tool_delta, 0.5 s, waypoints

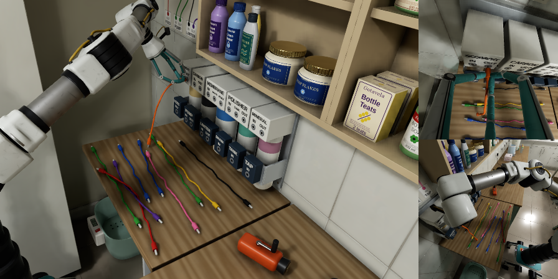R -74 508 1202, 58 79 20, 20 10 -97, 8, tips 0 -12 197, 8 6 197, 2 8 194. Base. Camera 780, 4 54 84, 100 -8 0

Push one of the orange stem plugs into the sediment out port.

R514494513500500500550t500537483i456473471m533472476
